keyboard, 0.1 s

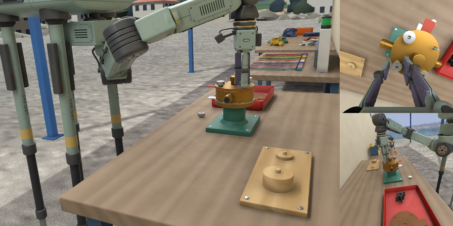R 212 188 942, 0 100 0, 8 0 100, 34. Base. Camera 350, -1 29 96, 100 5 0

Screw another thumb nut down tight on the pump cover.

> e3 x22
